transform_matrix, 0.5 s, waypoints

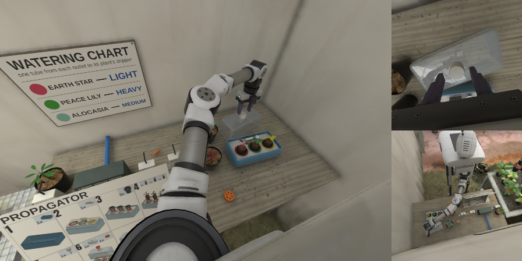R 723 -490 945, 0 0 -100, -1 -100 0, 51. Base. Camera 243 -28 1465, 62 -24 -74, -36 -93 0
matrix: 1.000 -0.008 -0.001 0.723 -0.008 -1.000 -0.003 -0.490 0.000 0.003 -1.000 0.945; gripper: 0.051
base: 0.000 0.000 0.000

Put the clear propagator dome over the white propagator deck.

matrix: 1.000 -0.008 -0.001 0.721 -0.008 -1.000 -0.003 -0.489 -0.001 0.003 -1.000 0.917
